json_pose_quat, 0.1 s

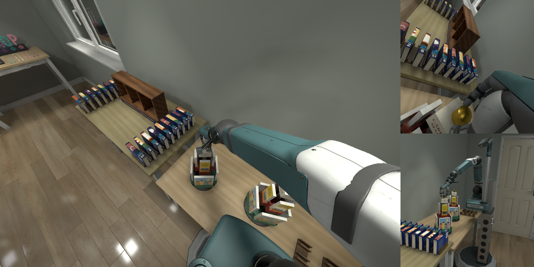R 291 412 377, 0 1 -100, 52 86 1, 23, tips 15 20 124, 15 73 126, 6 44 74. Base. Head 37 50. Camera 1 219 874, 51 39 -77, 60 -80 0
{"arm": {"position": [0.291, 0.412, 0.377], "rotation": [0.000, -0.269, -0.963, -0.003], "gripper": 0.023, "thumb": [0.015, 0.020, 0.124], "index": [0.015, 0.073, 0.126], "middle": [0.006, 0.044, 0.074]}, "base": [0.000, 0.000, 0.000], "head": [0.649, 0.878]}

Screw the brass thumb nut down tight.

{"arm": {"position": [0.291, 0.413, 0.376], "rotation": [0.000, -0.269, -0.963, -0.001], "gripper": 0.021, "thumb": [0.015, 0.023, 0.124], "index": [0.015, 0.071, 0.126]}, "head": [0.647, 0.878]}
